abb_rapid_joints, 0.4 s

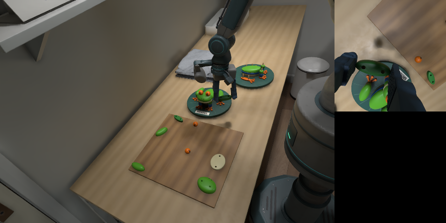R joints 7 27 129 8 20 54, 457 -37 146, 7 4 -100, 92 38 8, 59. Torso joints 268. Base. Camera 302 673 748, 38 -65 -66, -92 -35 -18
MoveAbsJ [6.6,26.7,128.9,7.9,20.4,53.9], vmax, fine, tool0;
g_MoveTo 58.5;
Set_torso [268.4];
Set_base [0.0,0.0,0.0];

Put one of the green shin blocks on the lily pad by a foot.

MoveAbsJ [20.7,26.7,127.9,6.6,21.3,53.9], vmax, fine, tool0;
g_MoveTo 54.0;
Set_base [0.0,-0.2,0.0];
